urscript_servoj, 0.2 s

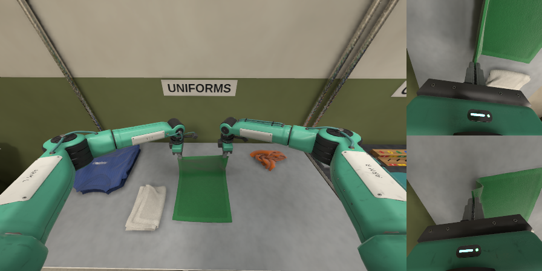R joints 82 26 -99 79 85 -76 -36, 667 -123 967, 0 0 -100, -100 -1 0, 4. L joints 79 27 -94 81 -99 79 -35, 660 133 965, 0 1 -100, -100 -1 0, 3. Torso joints 760. Base. Head 0 40. Camera 143 0 1560, 76 0 -65, 0 -100 0
servoj([1.4327, 0.4453, -1.7246, 1.3765, 1.4832, -1.3321, -0.6336]) # right
rq_move(247) # right
servoj([1.3767, 0.4774, -1.6430, 1.4108, -1.7273, 1.3862, -0.6053]) # left
rq_move(249) # left
set_torso([0.760])
set_base([0.000, 0.000, 0.0000])
set_head([0.0005, 0.6969])

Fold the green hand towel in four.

servoj([1.4535, 0.4798, -1.7385, 1.4746, 1.4853, -1.3369, -0.5708]) # right
rq_move(241) # right
servoj([1.3851, 0.5179, -1.6435, 1.5110, -1.7322, 1.4003, -0.5468]) # left
rq_move(255) # left
